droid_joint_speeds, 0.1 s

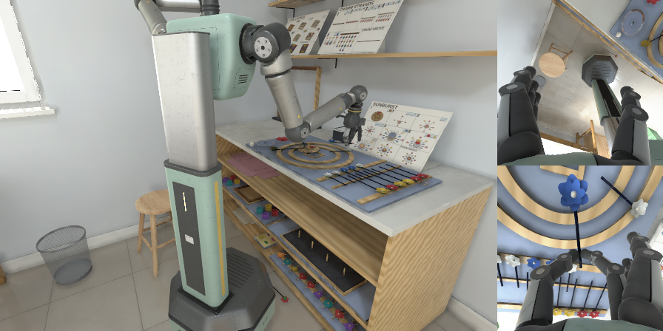R joints 15 8 23 98 20 -114 -30, 504 -440 922, 8 8 -99, 97 -22 6, 0, tips 0 -11 145, 23 77 145, 0 7 146, -23 78 145. L joints 162 52 -139 121 -84 39 -127, 410 330 1265, 0 0 -100, 0 -100 0, 126, tips 0 76 145, 23 -74 147, 0 -74 147, -23 -74 147. Torso joints 838. Base. Camera -782 -694 1308, 77 50 -38, 54 -84 -2

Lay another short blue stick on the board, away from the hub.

[0.13, 0.25, 0.51, -0.36, 0.01, 0.11, -0.15, 1.00, 0.000, 0.000, 0.000, 0.000, 0.000, 0.000, 0.000, 0.000, 0.000, 0.000, 0.000, 0.000, 0.00, 0.00, 0.00, 0.00, 0.00, 0.00, 0.00, 0.00, 0.000, 0.000, 0.000, 0.000, 0.000, 0.000, 0.000, 0.000, 0.000, 0.000, 0.000, 0.000, 0.000, 0.000, 0.000, 0.00]
